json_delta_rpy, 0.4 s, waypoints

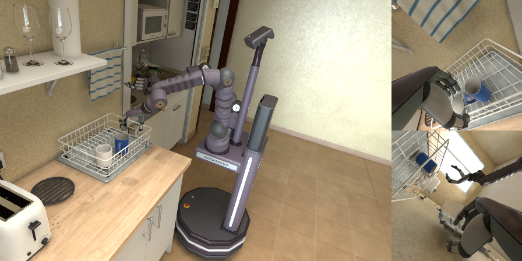R 694 242 307, 64 75 13, -76 63 11, 19, tips 15 17 139, 15 67 141, 7 35 80, -9 32 71, -22 32 63. L 443 542 204, 9 12 -99, -98 -15 -11, 55, tips 15 -6 140, 21 -76 141, 4 -76 141, -12 -77 136, -27 -79 121. Camera -257 1586 933, 28 -83 -48, -91 -39 15

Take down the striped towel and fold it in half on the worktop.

{"right": {"position": {"x": 0.3, "y": -0.5, "z": 0.0}, "rotation": {"roll": 0.0, "pitch": 0.1, "yaw": -0.1}, "thumb": {"thumb_x": -0.1, "thumb_y": 0.2, "thumb_z": 0.0}, "index": {"index_x": -0.1, "index_y": -0.2, "index_z": -0.1}, "middle": {"middle_x": -0.5, "middle_y": 0.0, "middle_z": -0.1}, "ring": {"ring_x": 0.0, "ring_y": -0.7, "ring_z": -0.5}, "little": {"little_x": 0.3, "little_y": 0.0, "little_z": -0.5}}, "left": {"position": {"x": -75.5, "y": 14.8, "z": 28.6}, "rotation": {"roll": 4.0, "pitch": -7.2, "yaw": 26.4}, "grip": 0.44, "thumb": {"thumb_x": 0.0, "thumb_y": -2.9, "thumb_z": -0.2}, "index": {"index_x": 0.0, "index_y": 0.4, "index_z": -0.3}, "middle": {"middle_x": 0.5, "middle_y": 0.7, "middle_z": -0.2}, "ring": {"ring_x": 0.0, "ring_y": -0.3, "ring_z": 0.0}, "little": {"little_x": 0.0, "little_y": -0.5, "little_z": 0.0}}}
